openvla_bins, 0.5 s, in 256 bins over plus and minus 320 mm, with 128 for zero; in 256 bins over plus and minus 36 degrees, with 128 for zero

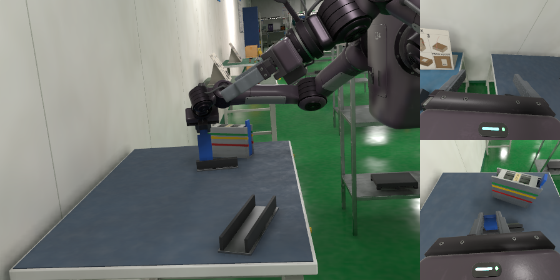R -24 -40 1722, 3 44 90, 100 -9 1, 27. L 46 -93 829, -80 49 36, 24 -30 92, 110. Base. Camera 502, -8 -97 -23

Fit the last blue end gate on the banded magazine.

120 98 142 124 75 116 40 128 128 128 128 128 128 255 128 128 128
